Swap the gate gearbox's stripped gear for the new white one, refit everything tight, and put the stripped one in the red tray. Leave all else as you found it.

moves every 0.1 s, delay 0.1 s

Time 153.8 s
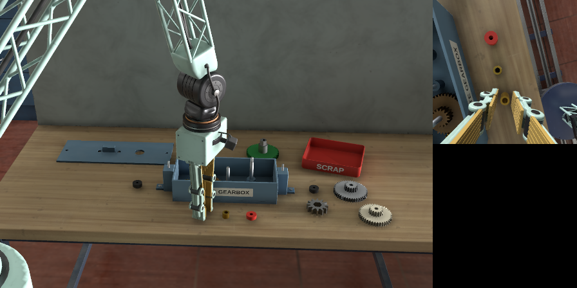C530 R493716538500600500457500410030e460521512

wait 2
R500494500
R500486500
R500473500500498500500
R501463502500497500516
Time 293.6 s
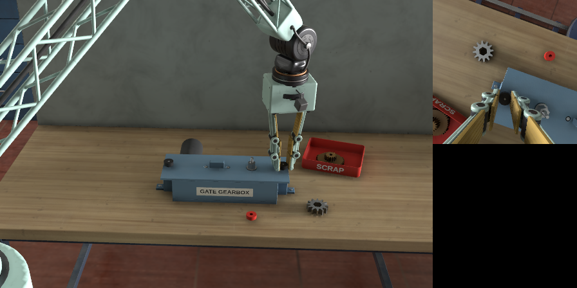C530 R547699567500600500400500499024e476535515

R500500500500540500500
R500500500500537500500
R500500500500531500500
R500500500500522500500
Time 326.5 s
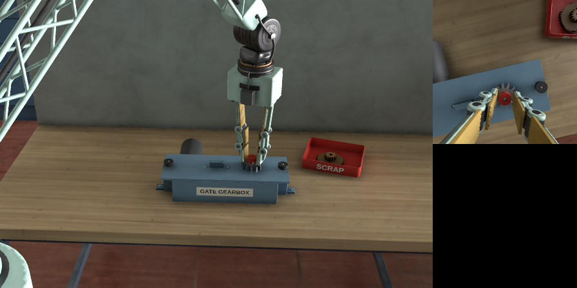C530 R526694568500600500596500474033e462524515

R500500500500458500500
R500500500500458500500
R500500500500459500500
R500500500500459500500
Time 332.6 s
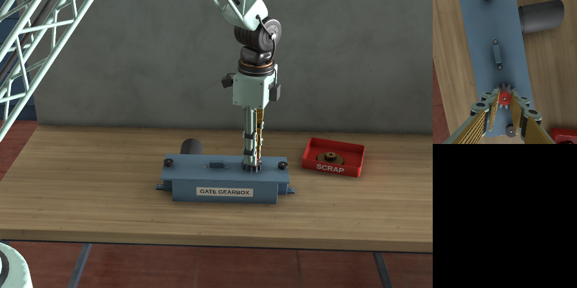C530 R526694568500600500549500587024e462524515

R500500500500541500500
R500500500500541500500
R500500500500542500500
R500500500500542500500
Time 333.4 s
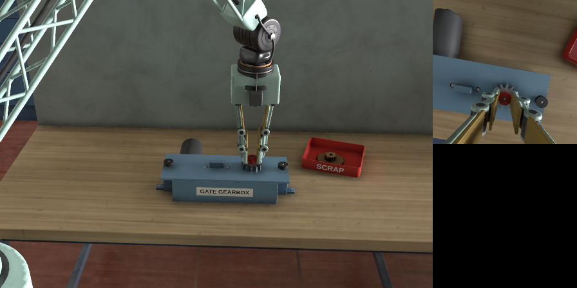C530 R526694568501600500597499476024e462524515

R500500500500540500500
R500500500500533500500
R500500500500524500510
R500500500500512500509
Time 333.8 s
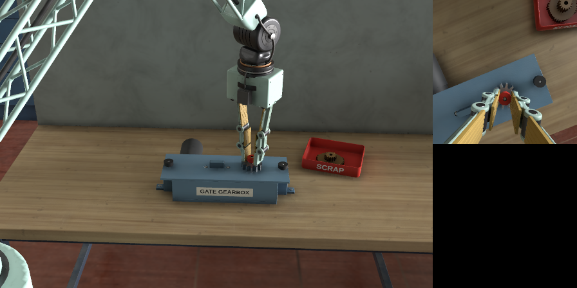C530 R526694568500600500580499439024e462525515

hold
hold
hold
hold
R500500500500490500500
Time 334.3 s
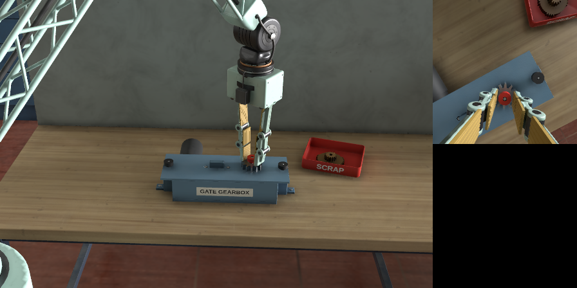C530 R526694568500600500578499437033e462525515

R500500500500479500500
R500500500500469500500
R500500500500463501500
R500500500500460501500
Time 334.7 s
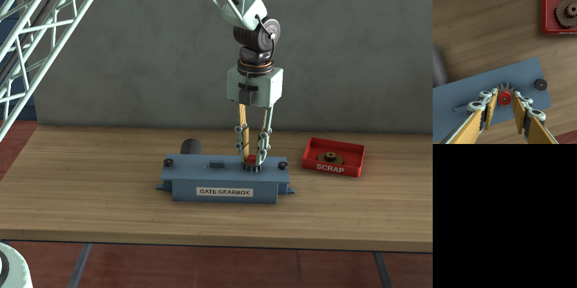C530 R526694568500600500594499467033e462525515

R501500500500459500500
R500500500500458500500
R500500500500459500500
R500500500500459500500
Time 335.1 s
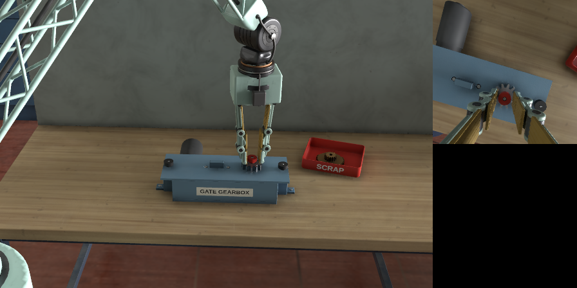C530 R526694568500600500594500533033e462525515

R500500500500459500500
R500500500500458500500
R500500500500459500500
R500500500500459500500
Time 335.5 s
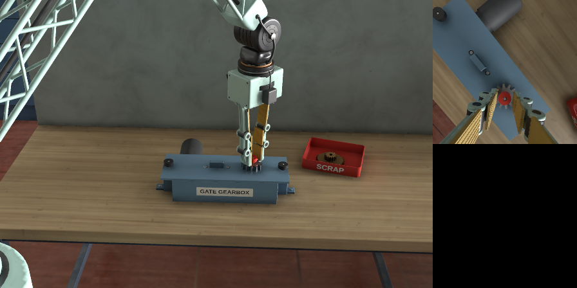C530 R526694568500600500564500577033e462525515

R500500500500459500500
R500501500500459500500
R500500500500459500500
R500500500500459500500
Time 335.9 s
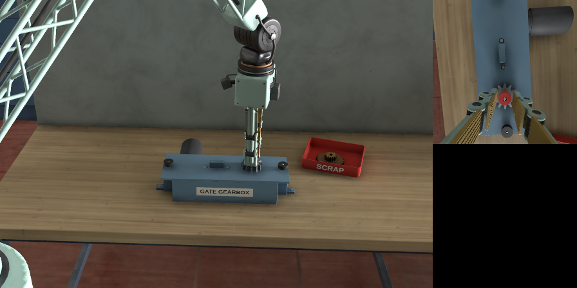C530 R526694568500600500509500600033e462525515

R500500500500459500500
R500500500500458500500
R500500500500458500500
R500500500500459500500
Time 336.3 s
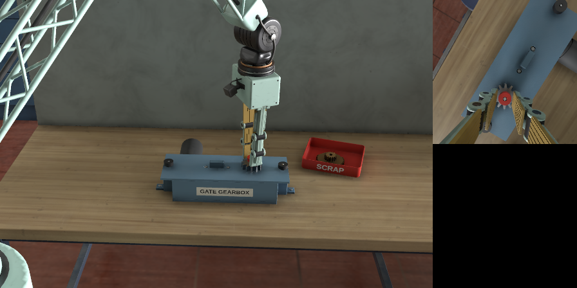C530 R526694568500600500450500587033e463525515

R500500500500459500500
R500500500500459500500
R500500500500459500500
R500500500500459500500
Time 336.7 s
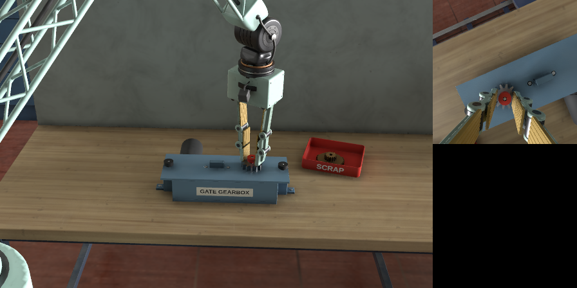C530 R526694568500600500410500543033e463525515

R500500500500459500500
R500500500500459500500
R500500500500458500500
R500500500500458499500
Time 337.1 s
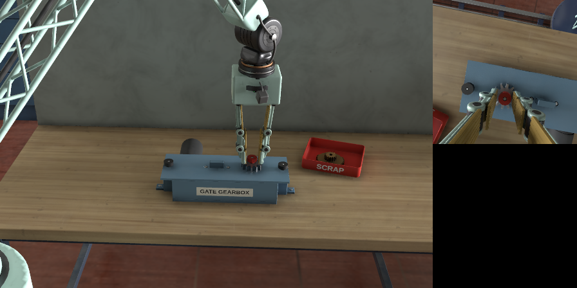C530 R526694568499600500403500476033e463525515

R500500500500459499500
R500500500500459500500
R500500500500463500500
R500500500500471500500
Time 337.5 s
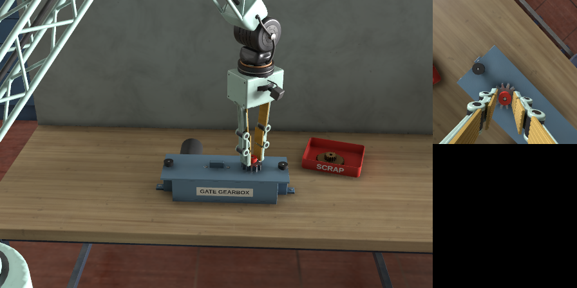C530 R526694568500600500428500430033e463525515

R500499500500481500500
R500500500
hold
R500500500500501500485
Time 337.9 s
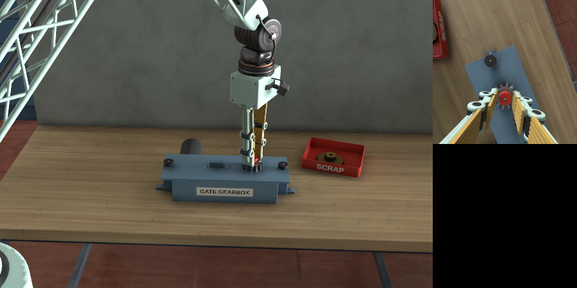C530 R526694568500600500446500416033e463525515

hold
hold
hold
hold
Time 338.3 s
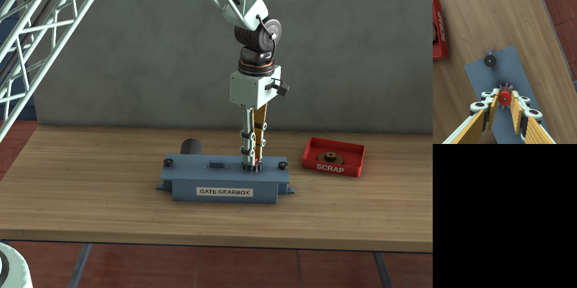C530 R526694568500600500445500416025e463525515

hold
hold
R500500500500506500490
R500500500500515500500
R500500500500526500500
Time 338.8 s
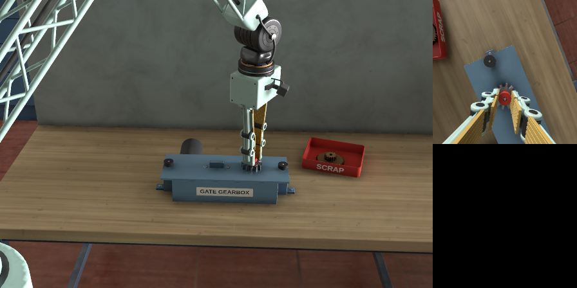C530 R526694568500600500440500420024e463525515

R500500500500535500500
R500500500500540500500
R500500500500541500500
R500500500500541500500
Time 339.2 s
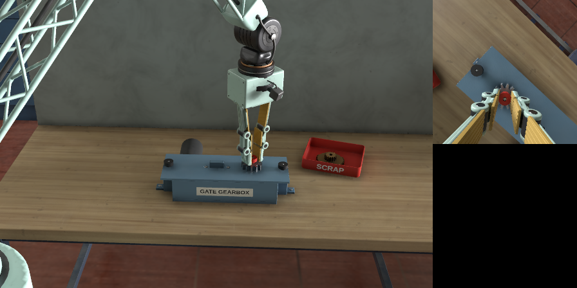C530 R526694568500600500406500467024e462524515

R500500500500541500500
R500500500500541500500
R500500500500541500500
R500500500500541500500
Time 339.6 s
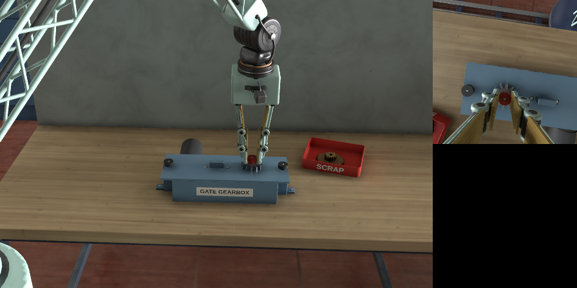C530 R526694568500600500403500526024e462524515

R500500500500541500500
R500500500500542500500
R500500500500542500500
R500500500500541500500
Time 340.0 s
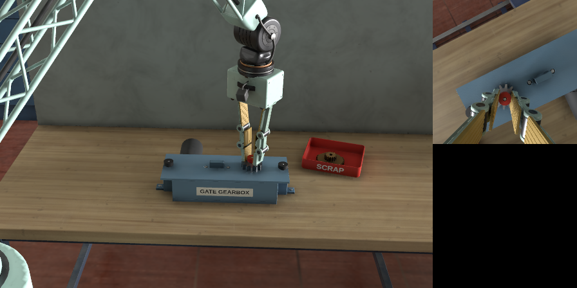C530 R526694568500600500430500572024e462525515

R500500500501541500500
R500500500501541500500
R500500500500541500500
R500500500500542500500
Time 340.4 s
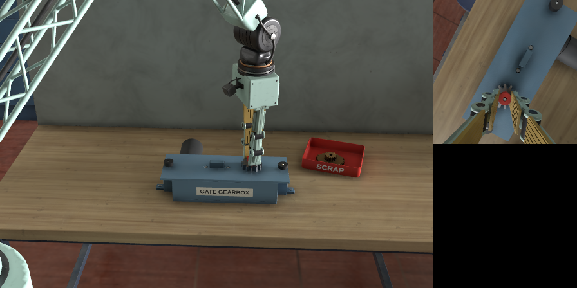C530 R526694568500600500491500600024e462525515

R500500500500542500500
R500500500500541500500
R500500500500541500500
R500500500500541500500
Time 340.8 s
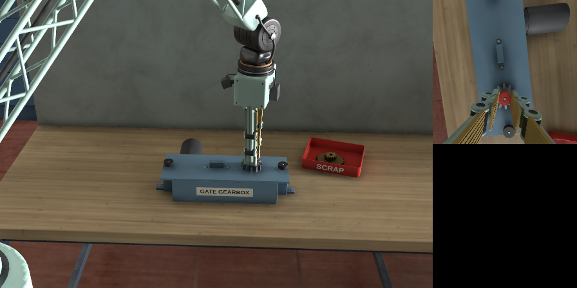C530 R526694568500600500550500587024e462525515

R500500500500541500500
R500500500500542500500
R500500500500542500500
R500500500500541500500
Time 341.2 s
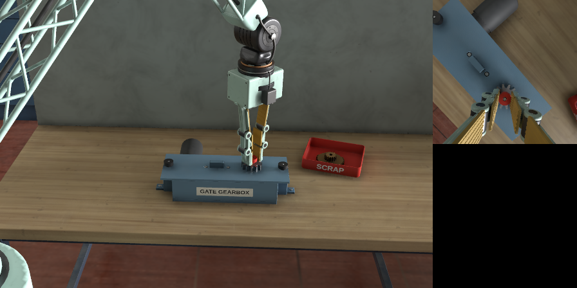C530 R526694568500600500591500542024e463525515

R500500500500541500500
R500500500500541500500
R500500500500541500500
R500500500500541500500
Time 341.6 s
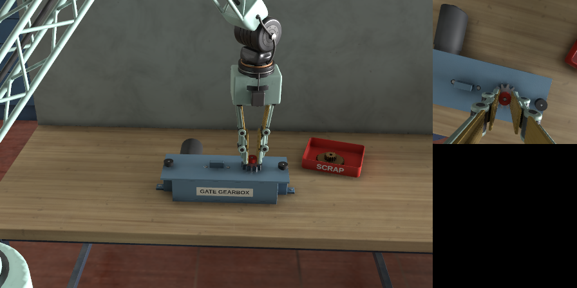C530 R526694568500600500600500491024e463525515

R500500500500539500500
R500500500500533500500
R500500500500524500510
R500500500500513500509
